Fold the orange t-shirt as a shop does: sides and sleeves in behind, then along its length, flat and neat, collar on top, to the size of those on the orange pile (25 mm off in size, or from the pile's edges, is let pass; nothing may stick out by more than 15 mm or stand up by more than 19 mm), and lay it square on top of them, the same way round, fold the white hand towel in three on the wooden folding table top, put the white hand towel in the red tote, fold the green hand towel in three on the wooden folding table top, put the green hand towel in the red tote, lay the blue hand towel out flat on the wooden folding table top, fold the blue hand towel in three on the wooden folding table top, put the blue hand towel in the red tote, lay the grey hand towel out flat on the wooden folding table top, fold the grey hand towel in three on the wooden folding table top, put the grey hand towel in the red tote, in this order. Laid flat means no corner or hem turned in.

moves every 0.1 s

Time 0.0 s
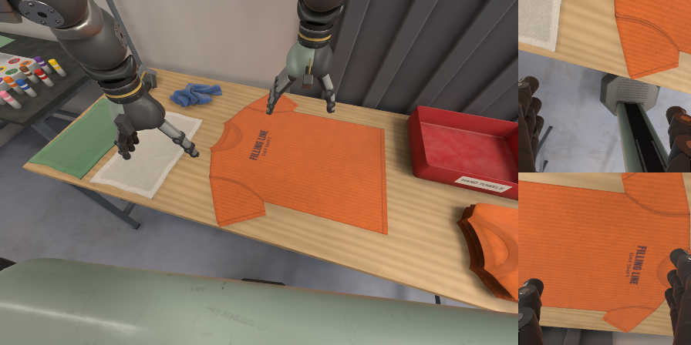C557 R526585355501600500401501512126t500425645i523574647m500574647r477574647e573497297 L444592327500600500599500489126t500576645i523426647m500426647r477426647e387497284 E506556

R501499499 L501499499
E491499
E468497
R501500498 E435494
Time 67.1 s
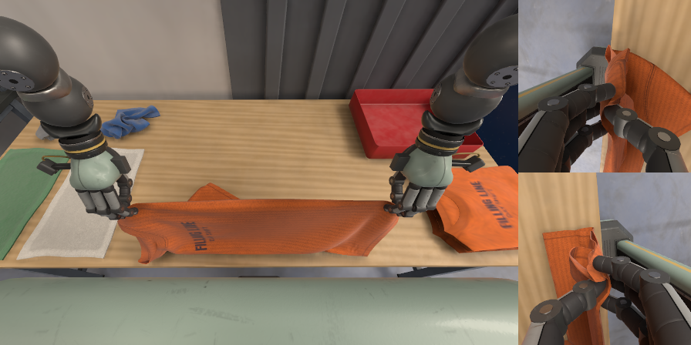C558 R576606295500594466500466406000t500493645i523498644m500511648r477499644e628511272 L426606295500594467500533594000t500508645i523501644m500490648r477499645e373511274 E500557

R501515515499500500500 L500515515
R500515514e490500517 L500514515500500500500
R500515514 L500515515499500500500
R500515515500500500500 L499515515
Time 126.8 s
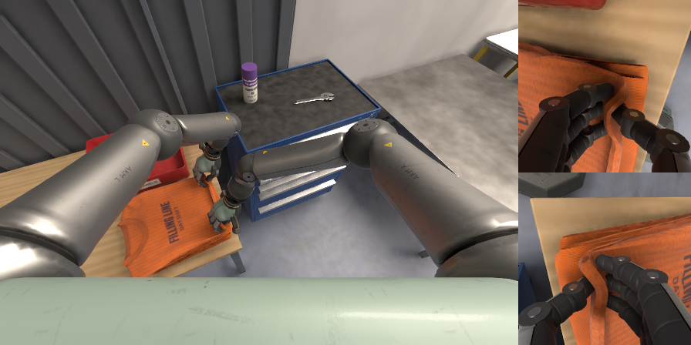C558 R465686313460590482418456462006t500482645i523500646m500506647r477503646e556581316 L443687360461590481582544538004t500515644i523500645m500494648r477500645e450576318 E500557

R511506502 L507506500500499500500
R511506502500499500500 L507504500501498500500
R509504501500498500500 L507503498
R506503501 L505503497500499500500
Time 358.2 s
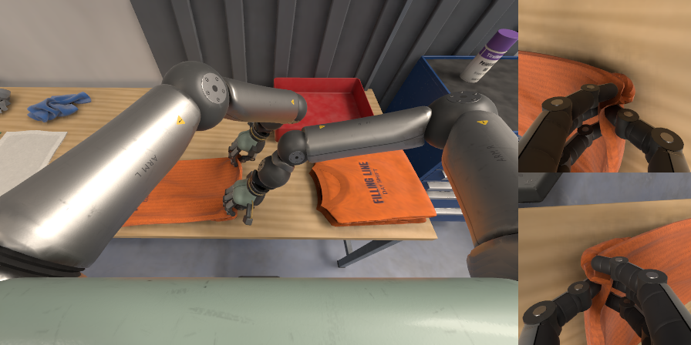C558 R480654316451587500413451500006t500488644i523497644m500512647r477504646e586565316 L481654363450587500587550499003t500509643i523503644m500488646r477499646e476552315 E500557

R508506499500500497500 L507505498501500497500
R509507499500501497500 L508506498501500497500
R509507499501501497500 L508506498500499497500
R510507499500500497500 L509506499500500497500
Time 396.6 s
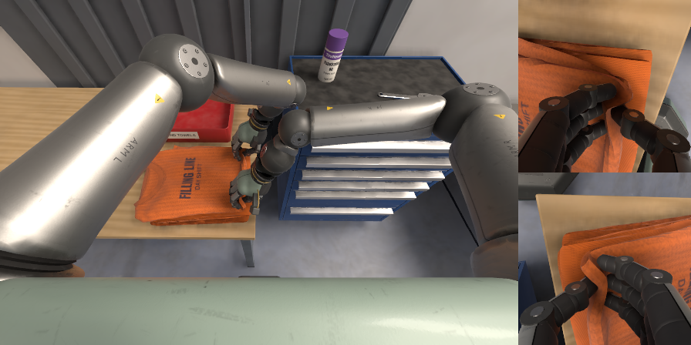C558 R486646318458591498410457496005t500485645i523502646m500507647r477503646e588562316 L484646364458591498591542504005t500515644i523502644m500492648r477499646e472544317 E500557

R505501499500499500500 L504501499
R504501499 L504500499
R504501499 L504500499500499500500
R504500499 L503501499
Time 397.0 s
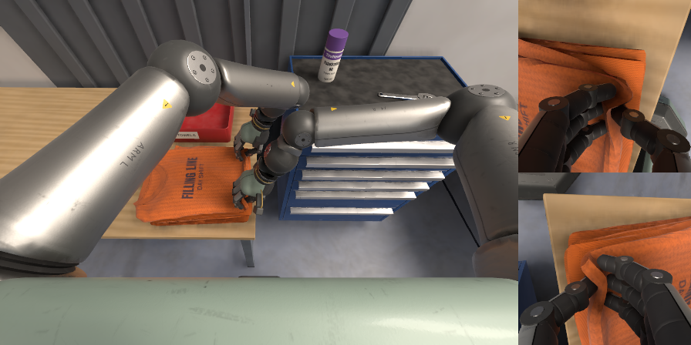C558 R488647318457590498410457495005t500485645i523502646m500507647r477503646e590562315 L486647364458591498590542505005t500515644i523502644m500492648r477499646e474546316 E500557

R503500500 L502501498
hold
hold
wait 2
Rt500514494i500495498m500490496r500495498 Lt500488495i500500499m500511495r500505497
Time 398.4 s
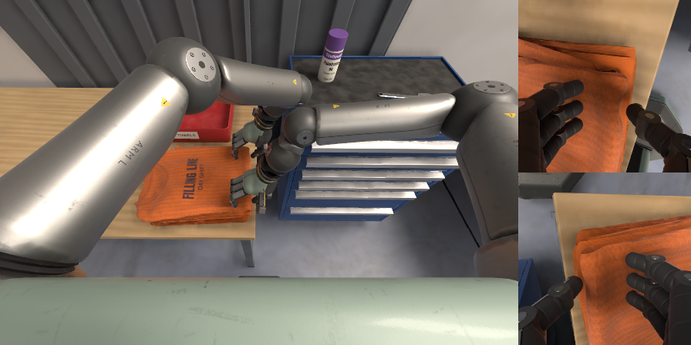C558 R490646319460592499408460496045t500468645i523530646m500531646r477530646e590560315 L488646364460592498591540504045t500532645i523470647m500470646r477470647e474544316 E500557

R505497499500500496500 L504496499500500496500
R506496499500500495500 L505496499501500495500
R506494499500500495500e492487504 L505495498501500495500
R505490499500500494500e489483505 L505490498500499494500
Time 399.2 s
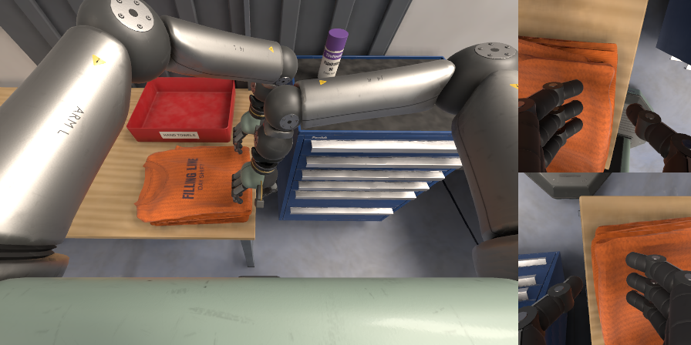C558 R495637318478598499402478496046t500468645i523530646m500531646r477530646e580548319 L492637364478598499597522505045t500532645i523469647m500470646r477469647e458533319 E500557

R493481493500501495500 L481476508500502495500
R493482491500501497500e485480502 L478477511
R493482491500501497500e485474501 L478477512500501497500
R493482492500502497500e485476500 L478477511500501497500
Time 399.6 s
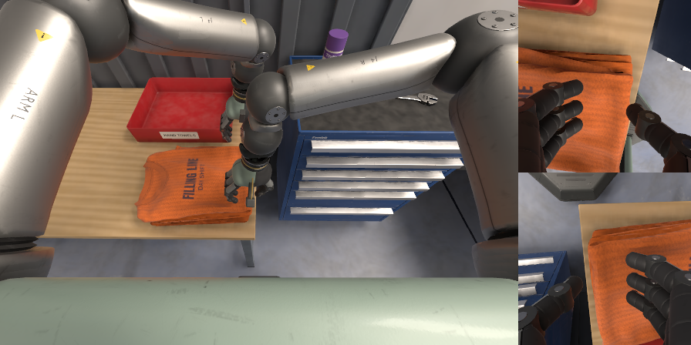C558 R492629315484599500401484497046t500468645i523530646m500531646r477530646e573539320 L484627369484599500599516503045t500532645i523469647m500470646r477469647e448526319 E500557

R493483491500502497500e484475498 L478477511500502497500
R493483491500501497500e484473497 L478478511500502497500
R494484492500501497500e486480497 L480479509500501497500
R495486493500501498500e490488498 L483482508500501498500
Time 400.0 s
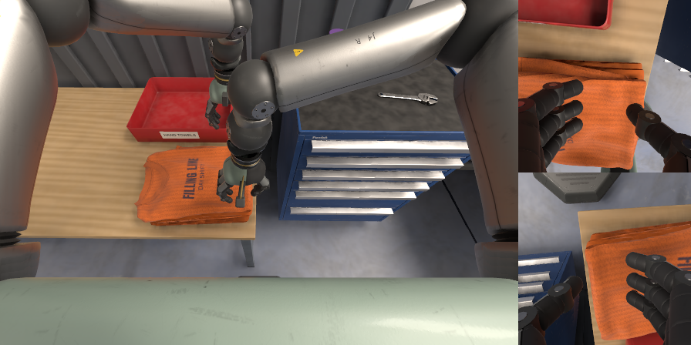C558 R490622312489599500401489500046t500468645i523530646m500531646r477530646e567528319 L475618374489599500599511500045t500532645i523469647m500470646r477469647e440521318 E500557

R496489494500501498500 L487486507500501499500
R499493497 L493491504
hold
L500499499500500500500
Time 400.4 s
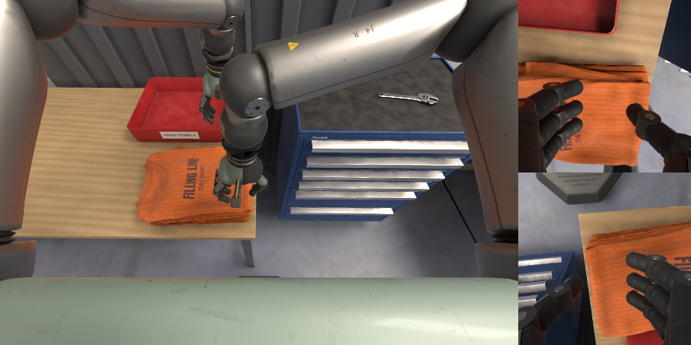C558 R489619311491600500400491500046t500468645i523530646m500531646r477530646e565526319 L471614376490599500599510499045t500532645i523469647m500470646r477469647e438519317 E500557

hold
L498499498t500499500i500502500m500501500r500502500
L488499496500500498500t500498500i500501500
L477499494500500496500t500493499i500504500m500503500r500504499
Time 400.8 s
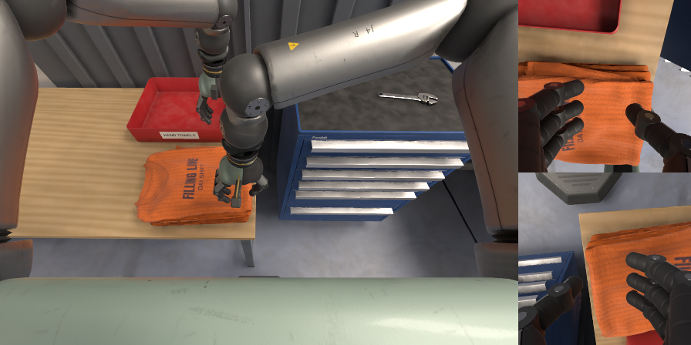C558 R488619311490600500400490500046t500468645i523530646m500531646r477530646e564526318 L469614376491600500600509499044t500531645i523470647m500470646r477471647e434518317 E500557

L467500492500500494500t500498500i500502500m500502500r500502500
L461499491500500493500t500495499i500503500m500503500r500504499
L459499491500500492500t500501500i500500501m500501500r500499500
L457499491500499491500i500499500r500499500
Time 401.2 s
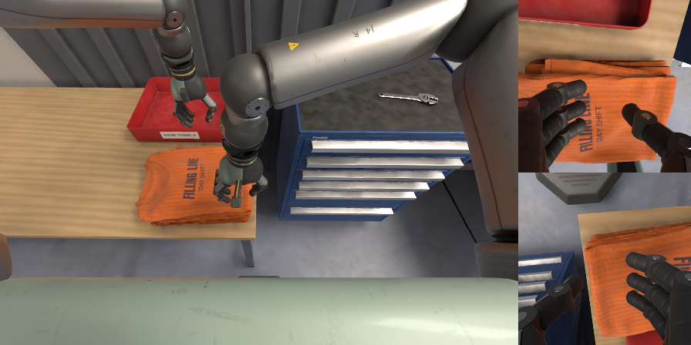C558 R489619311490600500400490500046t500468645i523530646m500531646r477530646e565526319 L454614373501600500600499499037t500527644i523473647m500473646r477474646e415518312 E500557

L456500490500499491500t500502501i500499500
L456500490500500492500e456513482
L456501490500500492500e459515481
L456503490499500491500
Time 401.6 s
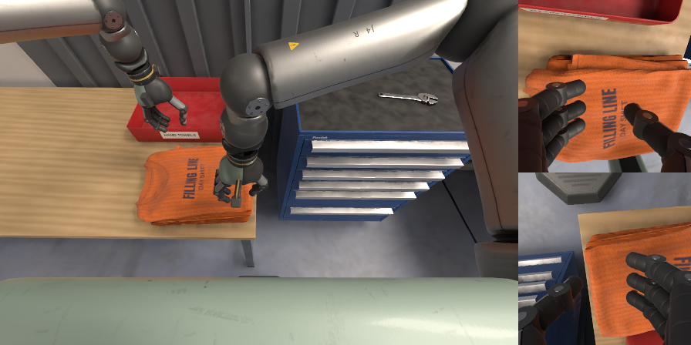C558 R489619311491600500400491500046t500468645i523530646m500531646r477530646e565526319 L434615369514599500599486500039t500529645i523472647m500473646r477473646e394522303 E500557

L456506490499500490500
L457508490500500489500
L457509490501500488500
L458510490500500488500
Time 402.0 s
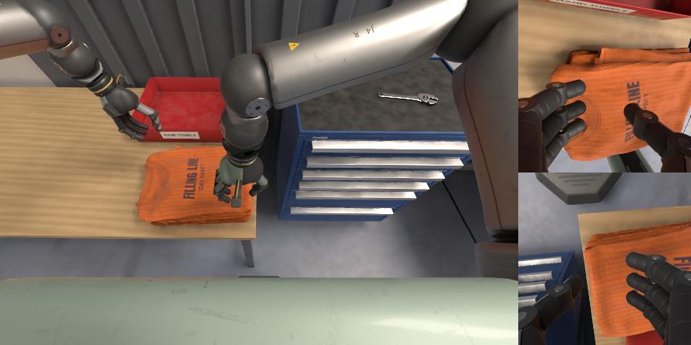C558 R489619311491600500400491500046t500468645i523530646m500531646r477530646e565526319 L413619365533595500595467500039t500530645i523472647m500473646r477473646e380528293 E500557

L459512491500500488500
L461515492500500488500
L465520493500500486500
L470522495500500485500
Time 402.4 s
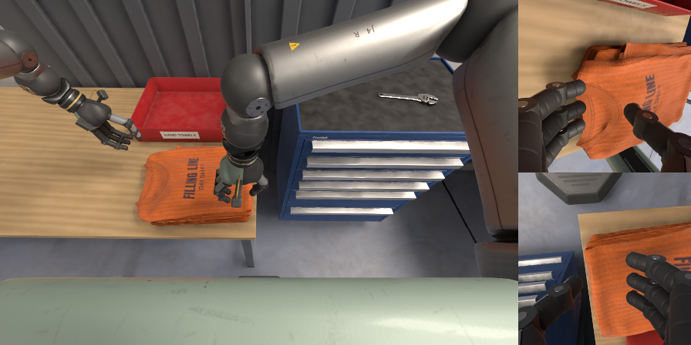C558 R489619311491600500400491500046t500468645i523530646m500531646r477530646e565526319 L397627362551586499586449500039t500530645i523472647m500473646r477472646e374535289 E500557

L475522495500499487500
L481519496500499491500
L491511497500500495500
L499502498
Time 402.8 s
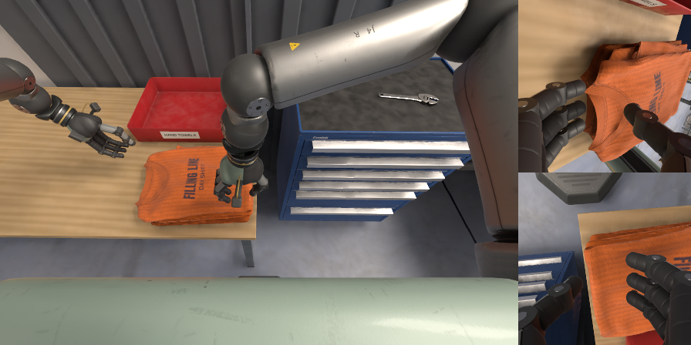C558 R489619311491600500400491500046t500468645i523530646m500531646r477530646e566526319 L390633361561579499579439500039t500530645i523472647m500473646r477472646e376543292 E500557

hold
hold
hold
hold
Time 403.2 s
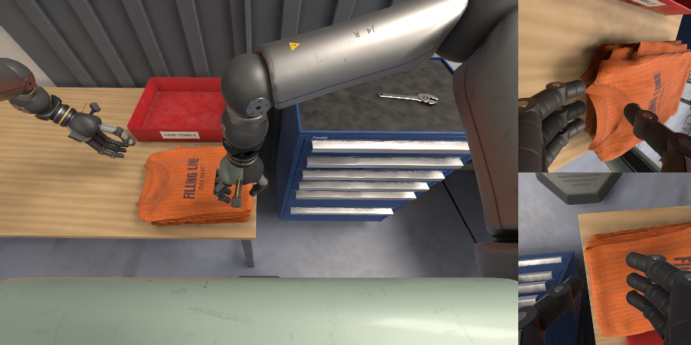C558 R489619311491600500400491500046t500468645i523530646m500531646r477530646e565526319 L390633361561579499579439500039t500530645i523472647m500473646r477472646e376543292 E500557

hold
L502499499
hold
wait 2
R501498499 L501497499
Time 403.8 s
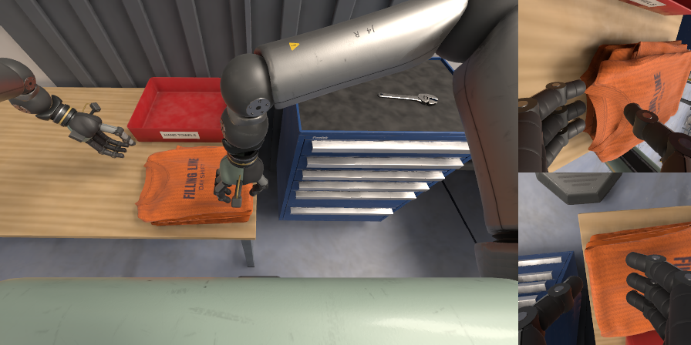C558 R489619311491600500400491500046t500468645i523530646m500531646r477530646e565526319 L390633361561579499579439500039t500530645i523472647m500473646r477472646e376543292 E500557

R501493499e500494500 L501492499e501492501
R501485499e500487500 L501485499e501485501
R501479498e500482500 L502477498e501482502
R501477498e500481500 L502475498e502481502
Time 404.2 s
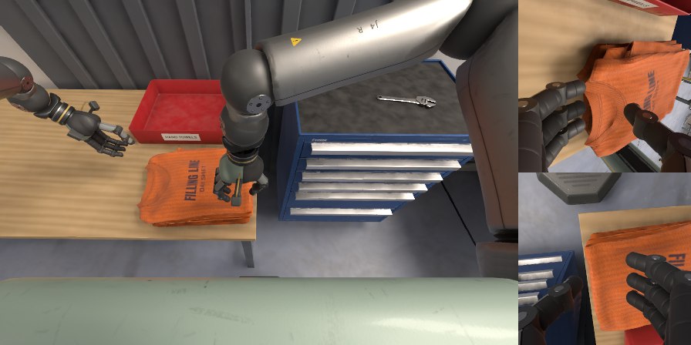C558 R489618311491600500400491500046t500468645i523530646m500531646r477530646e566524318 L390632361561579499579439500039t500530645i523472647m500473646r477472646e375540291 E500557

R501480499e500483500 L501480499e503483504
R501483500e499484501 L501483499e503486504
R501483500e499483501 L501482499e502485503
R501482499e499483501 L501482498e502485503
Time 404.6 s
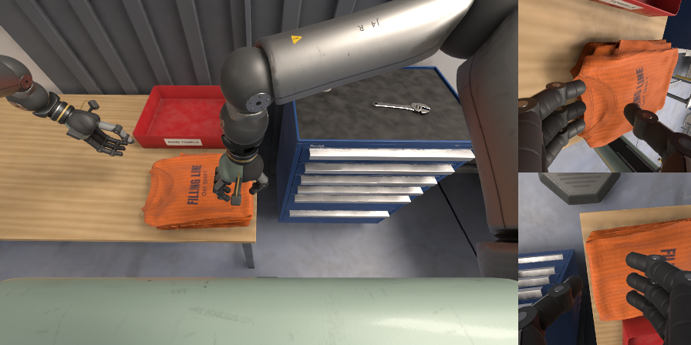C558 R489617311491600500400491500046t500468645i523530646m500531646r477530646e566525318 L390631362561579500579439500039t500530645i523472647m500473646r477472646e375541291 E500557

R501481498e500482501 L501480498e502484503
R501482498e500483501 L501480498e502484503
R501483498e500484501 L502482499e503485504
R501482499e500483501 L502482499e503485504
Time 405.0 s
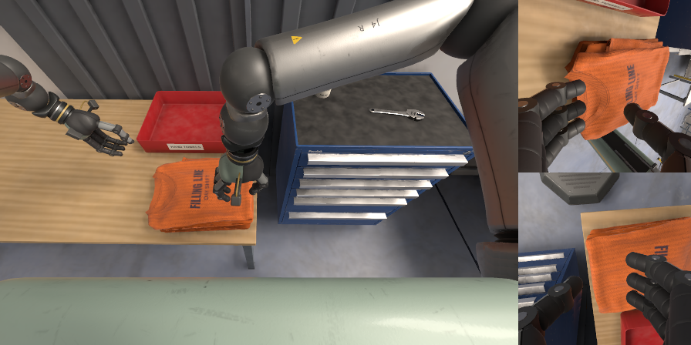C558 R489617311490600500400490500046t500468645i523530646m500531646r477530646e566525318 L390631362561579500579439500039t500530645i523472647m500473646r477472646e375541292 E500557

R501482499e500483501 L501482498e503485503
R501482499e500483501 L501481498e502484503
R501482499e500483501 L501481498e502484503
R501483499e500483501 L501482499e503485504
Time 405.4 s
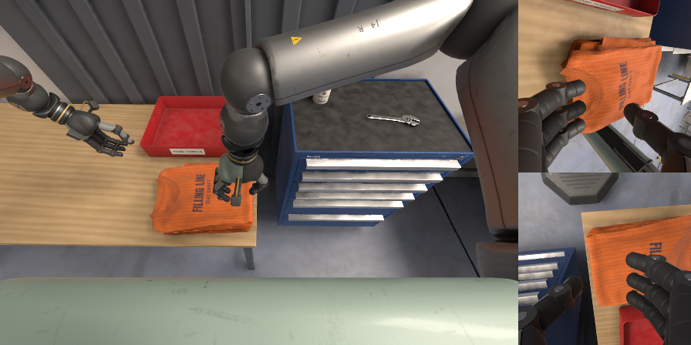C558 R489617311490600500400490500046t500468645i523530646m500531646r477530646e566524318 L390631361561579499579439500039t500530645i523472647m500473646r477472646e375540291 E500557

R501487499e499486501 L501486499e503488505
Re499493502 Le503494504
R501498498
R501499498
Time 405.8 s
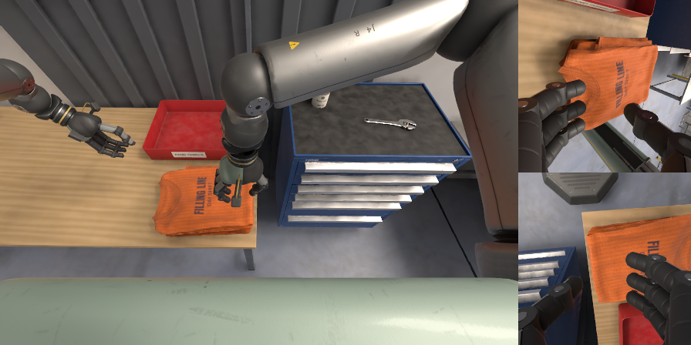C558 R489619311491600500400491500046t500468645i523530646m500531646r477530646e565526319 L390633362561579500579439500039t500530645i523472647m500473646r477472646e376542292 E500557

hold
hold
hold
B500505500
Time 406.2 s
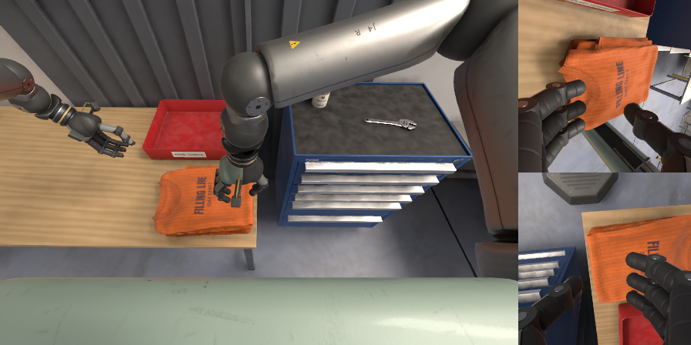C558 R489619311491600500400491500046t500468645i523530646m500531646r477530646e565526318 L390633361561579499579439500039t500530645i523472647m500473646r477472646e375542292 E500557

B499514500
B499524499
B498533500
B498542500
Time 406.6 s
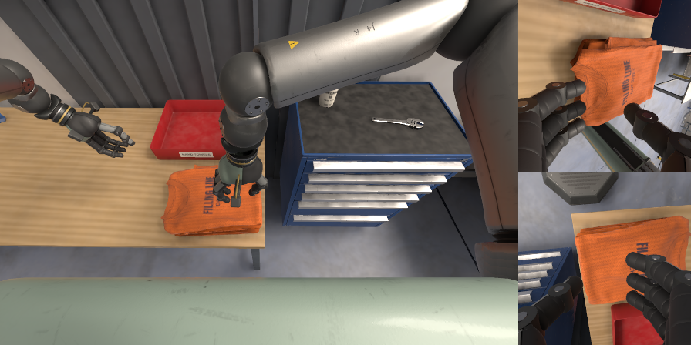C558 R488619311490600500400490500046t500468645i523530646m500531646r477530646e563526318 L389632361561580499580439500039t500530645i523472647m500473646r477472646e374542292 E500557

B497548500
B497553500
B497555500
R503499499 B498557500
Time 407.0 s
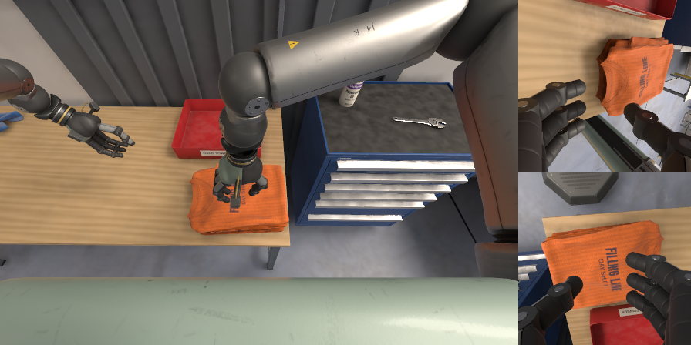C558 R489619311491600500400491500046t500468645i523530646m500531646r477530646e568526319 L390633361561579500579439500039t500530645i523472647m500473646r477472646e379542292 E500557

B498555500
B497554500
B497550500
B498545500
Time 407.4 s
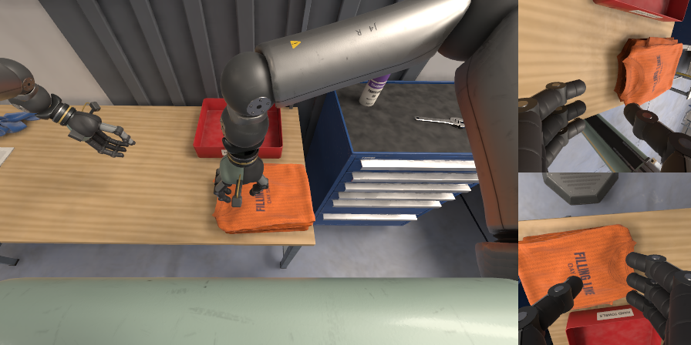C558 R489619311491600500400491500046t500468645i523530646m500531646r477530646e569526318 L391633361561579499579439500039t500530645i523472647m500473646r477472646e379542292 E500557

B498537500
B498529500
B499520500
B500510500
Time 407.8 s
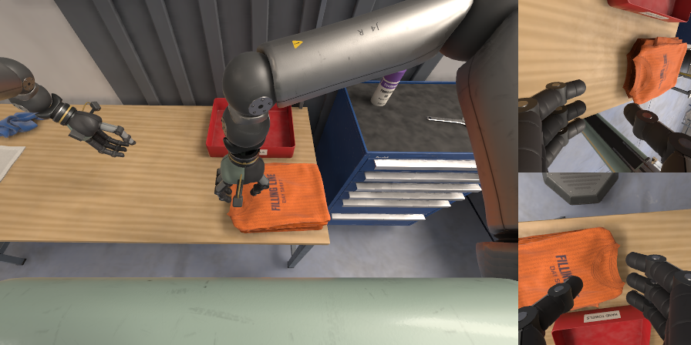C558 R490619311491600500400491500046t500468645i523530646m500531646r477530646e568526318 L391633362561579499579439500039t500530645i523472647m500473646r477472646e378541292 E500557

B500504498
B499506493
L502498498 B498513486
B497521479
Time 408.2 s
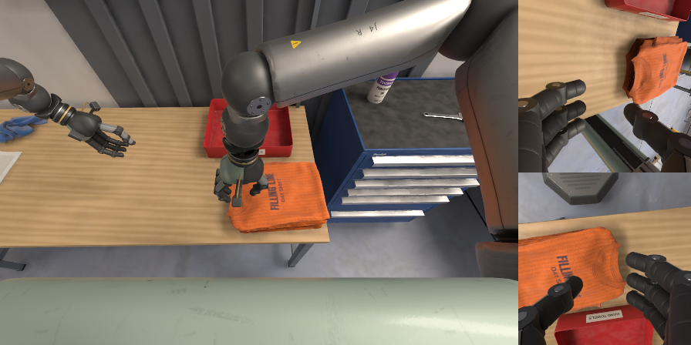C558 R488619311490600500400490500046t500468645i523530646m500531646r477530646e564526319 L389632361561580500580439500039t500530645i523472647m500473646r477472646e374541290 E500557

B496528473
B496535467
B496540461
B495544456
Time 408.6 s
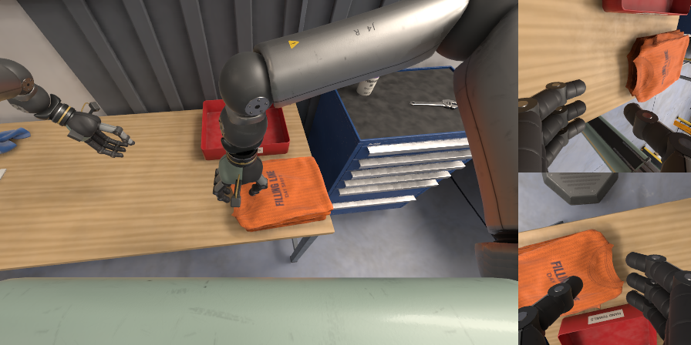C558 R489618311491600500400491500046t500468645i523530646m500531646r477530646e566526320 L390633362561579500579439500039t500530645i523472647m500473646r477472646e377542290 E500557

B495549451
B495553447
B495556444
B494558442
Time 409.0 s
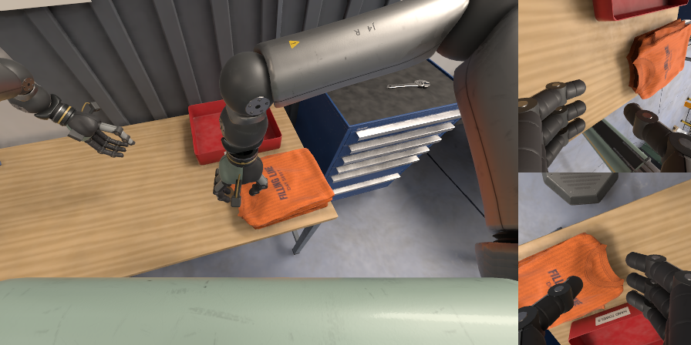C558 R489619311490600500400490500046t500468645i523530646m500531646r477530646e566526321 L390633362561579500579439500039t500530645i523472647m500473646r477472646e377542290 E500557

B494559441
B494561440
B495561439
B495560440
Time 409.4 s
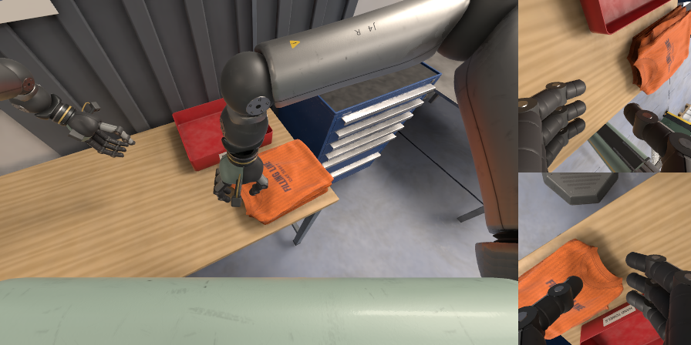C558 R489618311491600500400491500046t500468645i523530646m500531646r477530646e567526321 L390633362561579500579439500039t500530645i523472647m500473646r477472646e377542290 E500557

B495558442
B495556444
B495553447
B495549450
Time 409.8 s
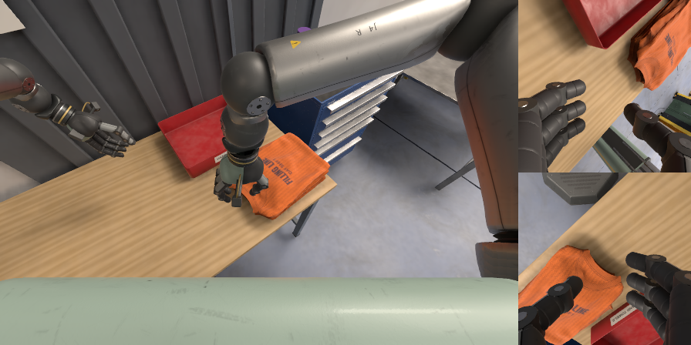C558 R489619311491600500400491500046t500468645i523530646m500531646r477530646e567526320 L390633362561579499579439500039t500530645i523472647m500473646r477472646e377542290 E500557

B495545455
B495540460
B496534465
B497528471
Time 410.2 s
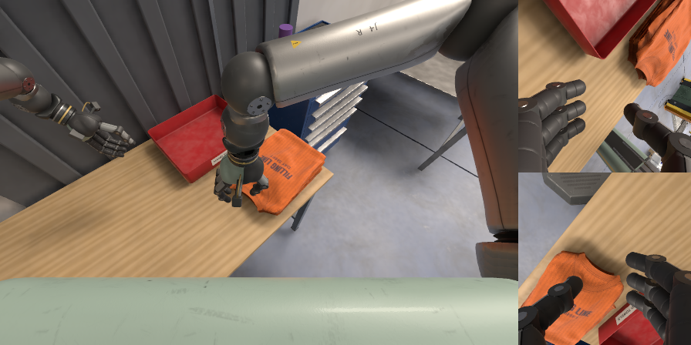C558 R489619311491600500400491500046t500468645i523530646m500531646r477530646e567526319 L391633362561579499579439500039t500530645i523472647m500473646r477472646e376541292 E500557

B497522479
B498515485
B499508492
hold
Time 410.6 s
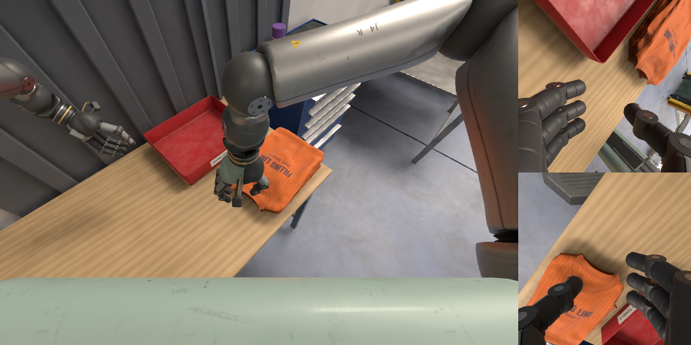C558 R490619311491600500400491500046t500468645i523530646m500531646r477530646e567526318 L391633361561579499579439500039t500530645i523472647m500473646r477472646e376541292 E500557

hold
hold
hold
hold
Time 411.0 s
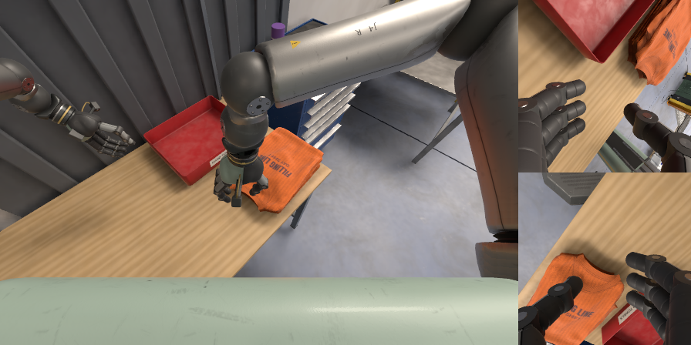C558 R489619311490600500400490500046t500468645i523530646m500531646r477530646e565526318 L390633361561579500579439500039t500530645i523472647m500473646r477472646e375541292 E500557

R502504499501497499500t500501500i500499500m500499500r500499500 L508502496500498500500
R505509499502493497500m500500501r500500501 L516505493500495500500
R506513498502490495500t500505499i500497500m500498500r500498500 L522507491500493500500
R506515499503487494500t500501500i500499500m500499500r500499500e482494499 L525508491501491499500
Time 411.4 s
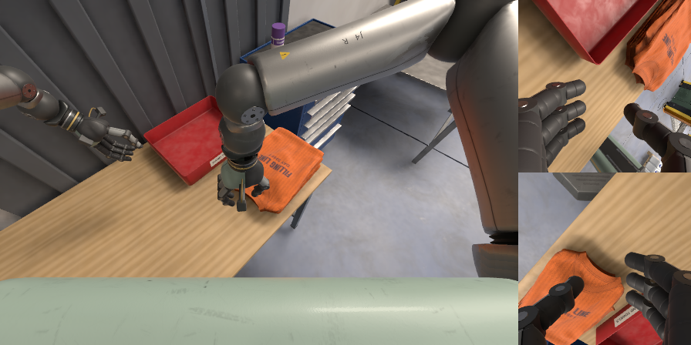C558 R491623311496600501401496489043t500470644i523529646m500530647r477529647e563526319 L397636359561579504579439506039t500530645i523472647m500473646r477472646e371543286 E500557

R507516499504485494500t500502500i500499500m500498500r500498500e480489497 L526509491501490499500
R507517499504485493500t500508499i500496499m500495499r500495499e480492498 L527510490501489499500
R507517499503485493500t500501500i500499500m500499500r500499500e480500499 L529510490501490499500
R508517500504485493500e481503500 L529510490501490499500
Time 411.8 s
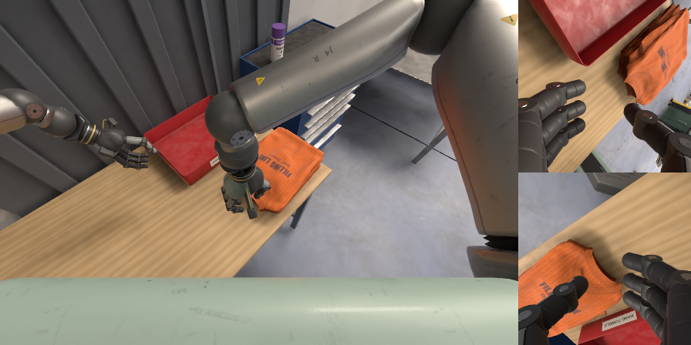C558 R493630312504600506405506469036t500474644i523527646m500527646r477526646e554523318 L407640356561578513577438517039t500530645i523472647m500473646r477472646e364548276 E500557

R508518500504486494500t500497501e481505500 L529509490500490499500
R508518499504486494500 L529510490500490499500
R508518499503485493500 L528511490501490499500
R508518499503485493500 L528510489501489499500
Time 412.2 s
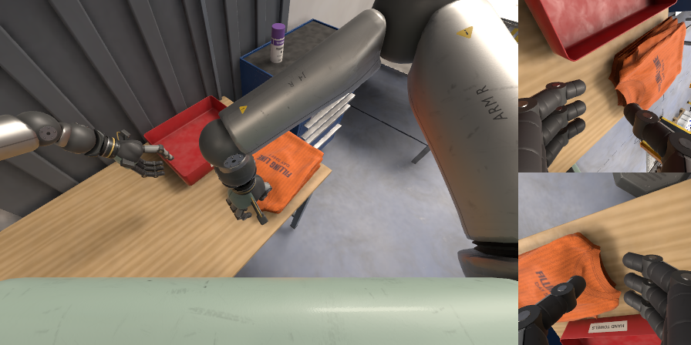C558 R497639312513598514417518447040t500471645i523527646m500528647r477527646e546526318 L421646352559577524572437529039t500530645i523472647m500473646r477472646e361551270 E500557

R507517499504486494500 L528510489500489499500
R507517499504485494500 L529510490500490500500
R508518499504485493500e482515499 L529511490501490500500
R508519499504485493500 L528513491501490499500
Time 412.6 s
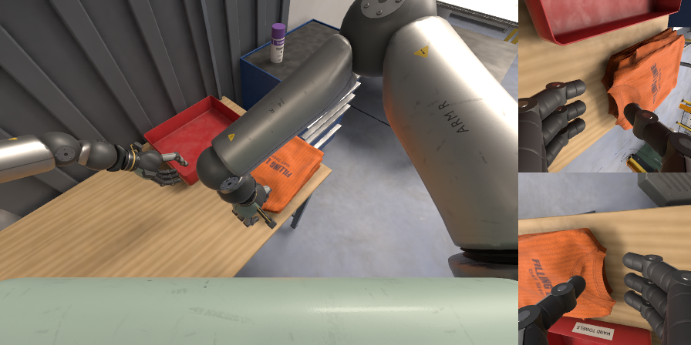C558 R500647312519596523433529431040t500471645i523527646m500528647r477527646e538530317 L433651348555577533566436540039t500530645i523472647m500473646r477472646e361554268 E500557

R508520498504486494500 L526514492500491499500
R508521498505486495500 L524516493500492499500
R508523498506486496500 L522518495500493500500
R508525498507485497500e487525499 L520521497500494500500
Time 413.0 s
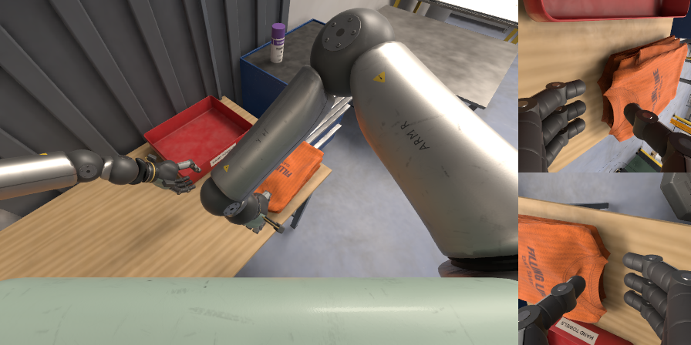C558 R503657313520592534452540421040t500471645i523527646m500528647r477527646e530537316 L443659347551577539560436547039t500530645i523472647m500473646r477472646e363559272 E500557

R508526498507485498500e494531501 L519522498501494500500
R509526498507486498500e497535501 L518523499501494500500
R509526498508486498500e498538499 L518523499500495500500e513514519
R509526497508485498500e499538498 L517523499500495500500
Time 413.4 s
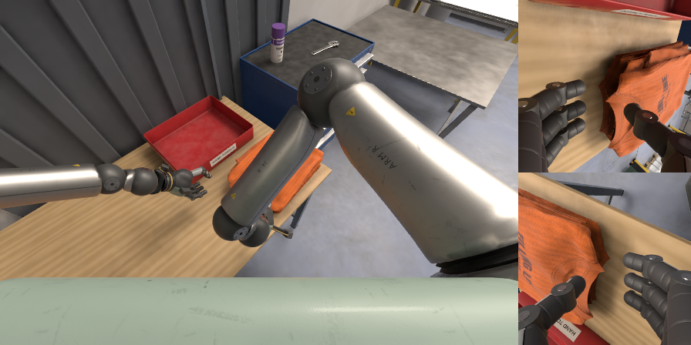C558 R506667313515588546469548418040t500471645i523527646m500528647r477527646e528552316 L449668347548576543556435551039t500530645i523472647m500473646r477472646e367565279 E500557

R508525497507485497500e501537497 L517522499500495501500
R508523497507486497500e503536496 L516521498500495501500
R507519498506489498500e507531497 L514517499500495500500
R506516498504492499500e512527498 L511514499
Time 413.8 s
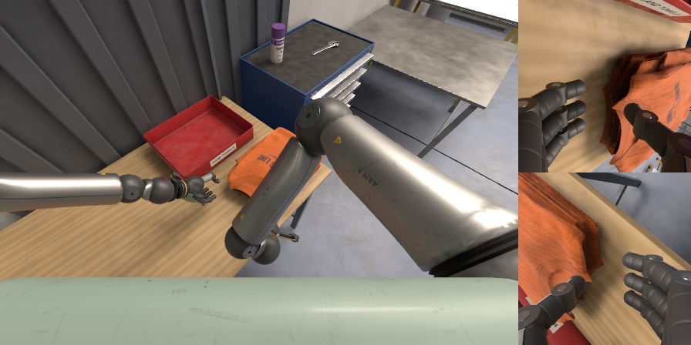C558 R508678312507582557490558419040t500471645i523527646m500528647r477527646e529567315 L456679347544577547552436556039t500530645i523472647m500473646r477472646e373572285 E500557

R504509499503495499500e509516500 L507507499501498500500
R502503499501498500500e504505500 L503502499
Re501499501 L500499499500500500500
hold
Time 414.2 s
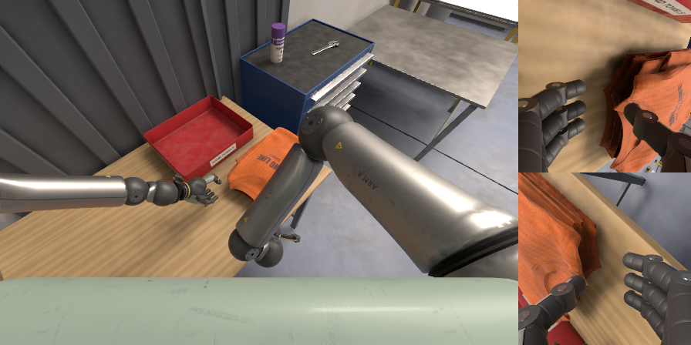C558 R509680312506581559493559420040t500471645i523527646m500528647r477527646e531571315 L457680347544576547552435556039t500530645i523472647m500473646r477472646e374574286 E500557

hold
hold
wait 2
R502499498
hold
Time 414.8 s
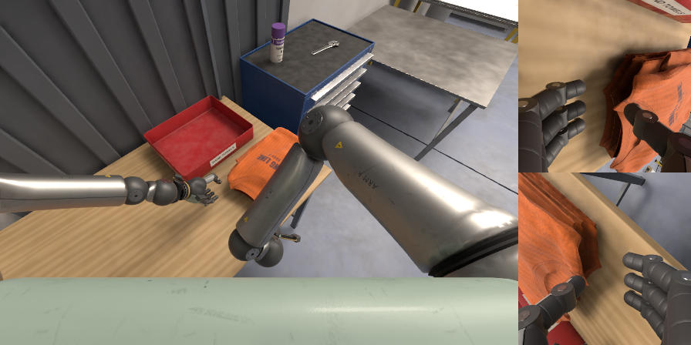C558 R509680312506581559492559419040t500471645i523527646m500528647r477527646e531571315 L457680347544576547552435556039t500530645i523472647m500473646r477472646e374573286 E500557

hold
R501500499
hold
R501493501500501500500 L499496498500500501500
R500482504499501500500 L495489496499500501500
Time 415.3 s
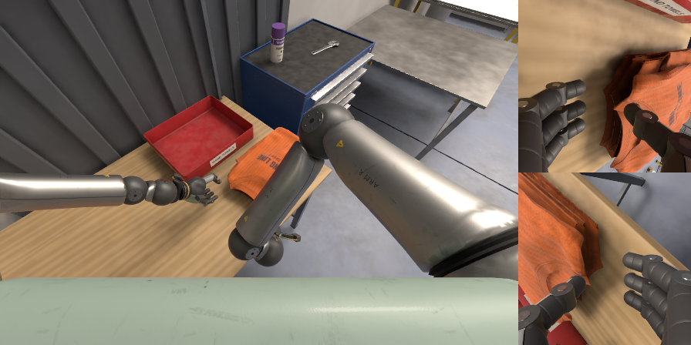C558 R509679312506581558492559419040t500471645i523527646m500528647r477527646e531570315 L456679346544577547552436556039t500530645i523472647m500473646r477472646e374573285 E500557

R498473507497502501500 L491483494498500502500
R497468511496503501500 L489480493497500503500
R497468516495504501500 L488479494496500504500
R497472522495506501500e522465510 L488480494496501504500
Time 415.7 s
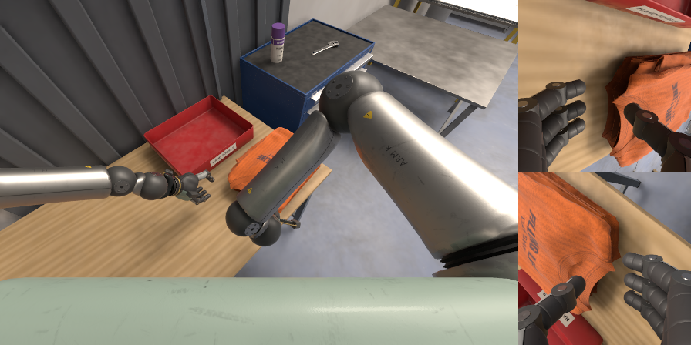C558 R508665319508585552487553416040t500471645i523527646m500528647r477527646e539558319 L451670344540581543555441559039t500530645i523472647m500473646r477472646e370567282 E500557

R496477529495507502500e520465507 L488483494497502504500
R494483535495509502500 L487486494497502503500
R493487539495510502500 L487488495496503503500
R494490541495510502500 L489489496496503503500
